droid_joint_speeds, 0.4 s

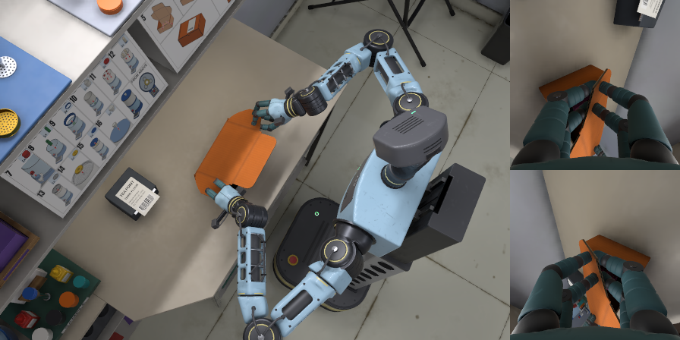R joints 65 53 -73 134 39 -71 -107, 478 -83 116, 66 30 -69, -72 -3 -69, 0, tips 17 -10 130, 19 3 130, -19 11 132, -19 -1 128. L joints 58 76 -66 139 47 -57 -115, 472 187 115, 67 -26 -69, 72 0 69, 0, tips 17 11 130, 19 -3 130, -19 -11 132, -19 2 128. Torso joints 678. Base. Camera 225 529 1491, 12 -31 -94, -88 -48 5

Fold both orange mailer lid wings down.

[0.25, -0.22, 0.22, -0.41, 0.62, -0.26, 0.34, 1.00, 0.000, 0.000, 0.000, 0.000, -0.006, -0.005, 0.000, 0.000, 0.000, 0.000, 0.000, 0.000, 0.28, -0.35, 0.20, -0.41, 0.61, -0.49, 0.33, 1.00, 0.000, 0.000, 0.000, 0.000, 0.006, -0.005, 0.000, 0.003, -0.004, 0.000, 0.000, 0.000, 0.000, -0.001, 0.000, 0.001]
